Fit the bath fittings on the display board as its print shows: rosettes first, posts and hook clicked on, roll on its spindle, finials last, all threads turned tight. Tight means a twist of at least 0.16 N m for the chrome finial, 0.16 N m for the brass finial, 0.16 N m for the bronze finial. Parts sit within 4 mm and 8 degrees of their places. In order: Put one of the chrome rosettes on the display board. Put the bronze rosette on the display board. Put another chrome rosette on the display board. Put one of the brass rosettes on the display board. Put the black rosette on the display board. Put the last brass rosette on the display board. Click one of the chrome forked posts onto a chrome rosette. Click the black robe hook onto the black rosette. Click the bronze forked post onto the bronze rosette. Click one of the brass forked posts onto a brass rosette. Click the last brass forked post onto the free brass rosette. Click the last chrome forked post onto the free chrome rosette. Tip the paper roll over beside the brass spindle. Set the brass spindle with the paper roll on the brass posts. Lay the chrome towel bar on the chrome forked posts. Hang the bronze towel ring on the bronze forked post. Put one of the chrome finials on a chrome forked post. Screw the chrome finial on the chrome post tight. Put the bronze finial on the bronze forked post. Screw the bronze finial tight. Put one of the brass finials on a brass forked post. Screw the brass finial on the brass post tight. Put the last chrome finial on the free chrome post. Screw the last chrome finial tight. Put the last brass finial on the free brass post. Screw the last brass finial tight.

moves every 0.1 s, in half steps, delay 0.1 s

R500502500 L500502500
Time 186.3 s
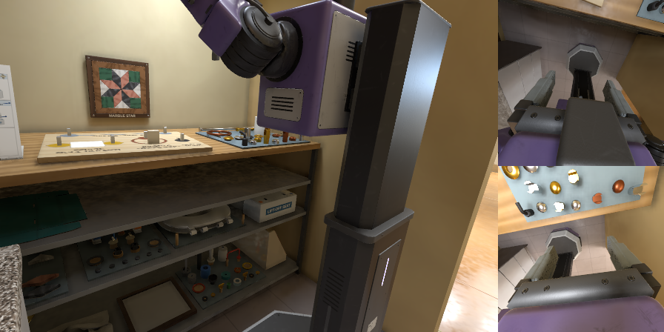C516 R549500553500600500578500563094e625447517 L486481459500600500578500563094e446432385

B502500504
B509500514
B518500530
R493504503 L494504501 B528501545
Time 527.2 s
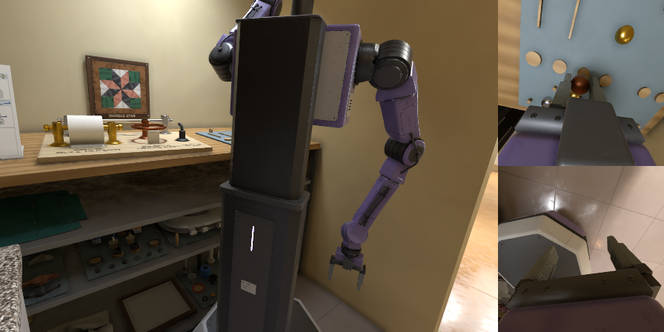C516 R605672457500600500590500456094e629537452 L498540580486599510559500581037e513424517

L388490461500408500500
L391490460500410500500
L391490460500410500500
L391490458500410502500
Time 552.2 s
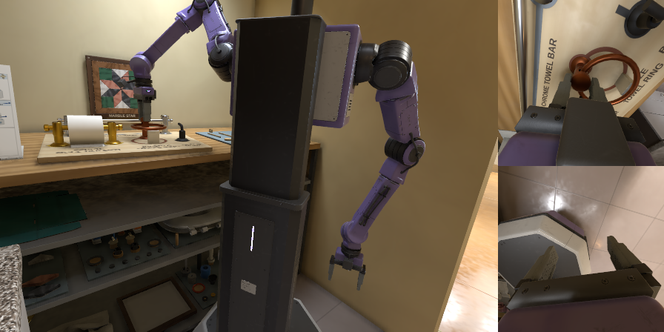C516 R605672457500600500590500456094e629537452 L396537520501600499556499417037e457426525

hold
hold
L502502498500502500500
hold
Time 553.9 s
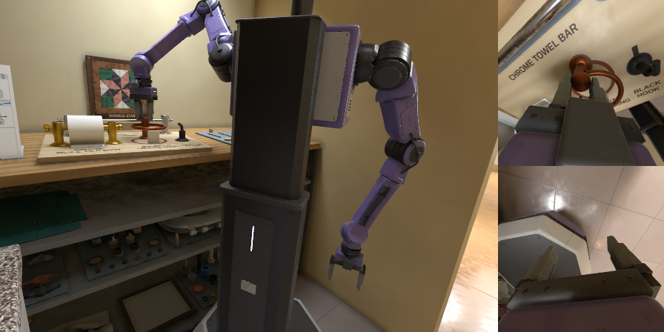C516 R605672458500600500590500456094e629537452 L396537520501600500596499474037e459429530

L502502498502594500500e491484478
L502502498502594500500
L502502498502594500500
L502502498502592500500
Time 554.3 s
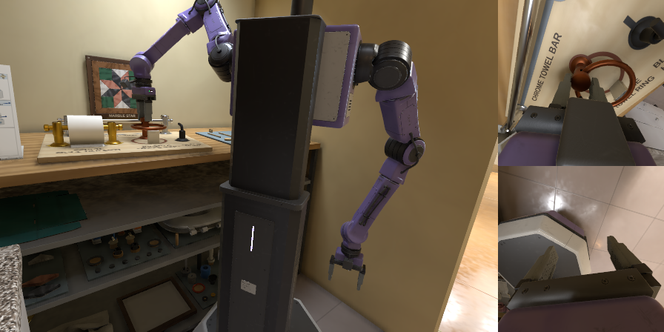C516 R605672457500600500590500456094e629537452 L396537520501600499577499436037e458428528

L502502498502578500500
L500502498500486500500e503502505
hold
hold
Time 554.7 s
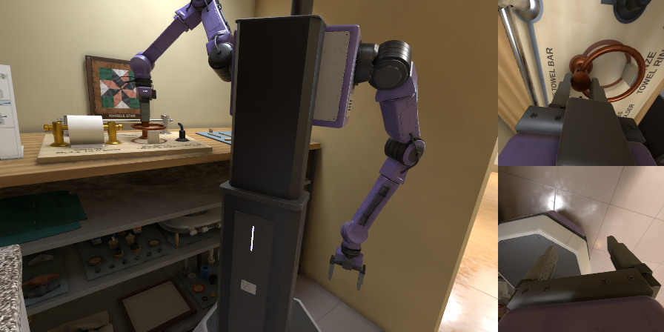C516 R605672457500600500590500456094e629537452 L396537520501600500548500412037e456425524

hold
hold
L500502498498510500500
L500502498498520500500
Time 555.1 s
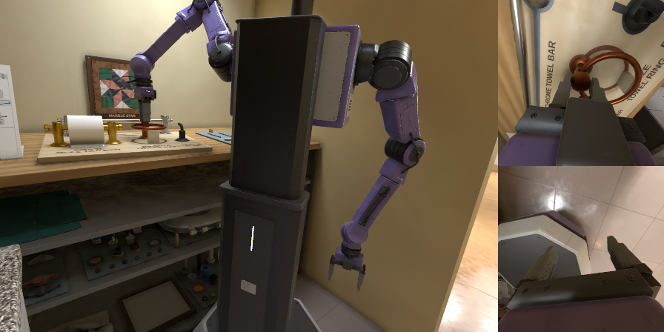C516 R605672457500600500590500456094e629537452 L396537520501600500563499422037e457426526

L500502498498522500500
hold
hold
hold
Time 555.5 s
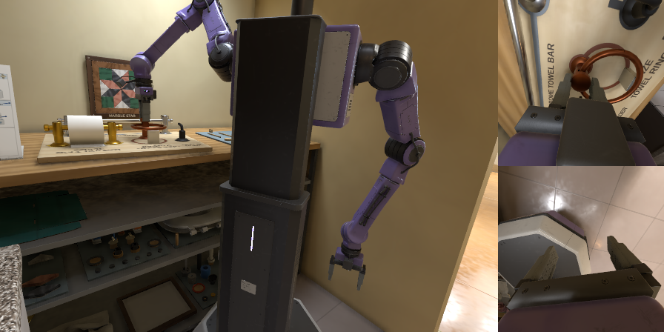C516 R605672457500600500590500456094e629537452 L396537520500600499556499417037e457426525

hold
L500502498500502500510
hold
hold
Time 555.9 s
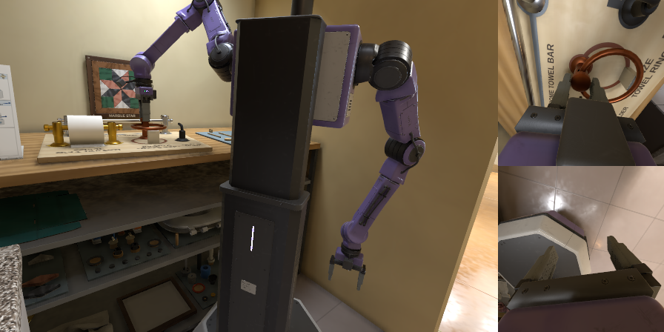C516 R605672457500600500590500456094e629537452 L396537520500600499555499417047e457426525

hold
L503486505
L507460509
L523444524500494500500
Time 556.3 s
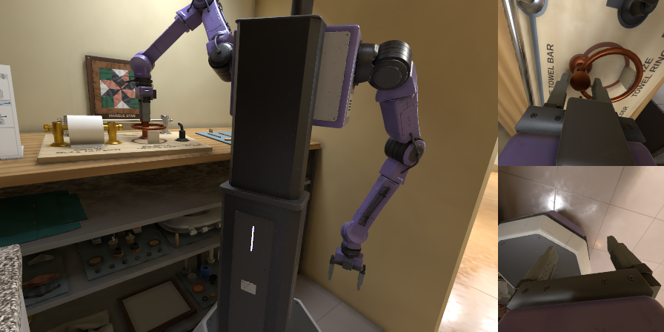C516 R605672458500600500590500456094e629537452 L396535521501600499555499416047e458425525

L547444549500482500500e579482510
L554460556500478500500e572482502
L542478545e537476481
Le497468453
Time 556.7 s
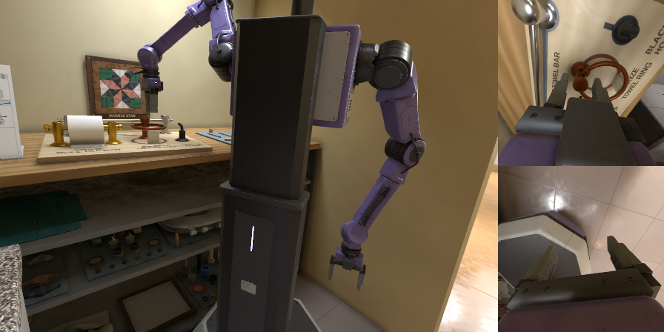C516 R605672457500600500590500456094e629537452 L403528528500600499562499422047e469422525

L505500505500496498500e471466437
Le461468432
L514502514500494500503e478476446
L546500547500484500500e515486480
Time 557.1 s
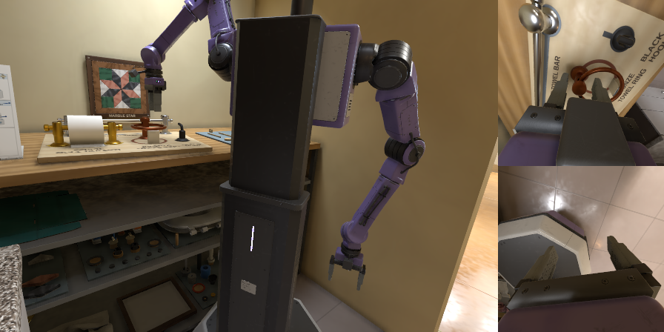C516 R605672457500600500590500456094e629537452 L404527529501600499564499423050e464417515

L575500580500472500500
L595502599500464500500
L604504606500460500500
L606504604500460500500
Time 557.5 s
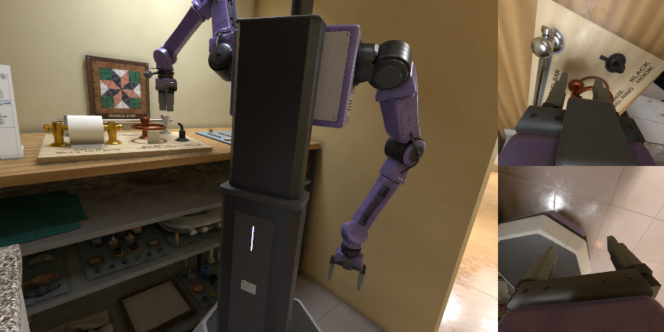C516 R605672457500600500590500456094e629537452 L415527540501600499574499433050e470416516

L611504601500458500500e592518534
L615502596500458500500e595520526
L622502589500456500500e596522518
L628502579500456498500e596520506
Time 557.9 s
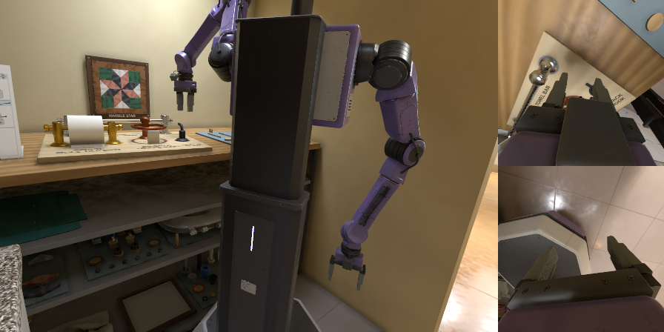C516 R605672457500600500590500456094e629537452 L432527556500600499587500451050e484419522

L634502568500456498500
L640502555500456498500
L643502545500456498500
L647504532500456500500
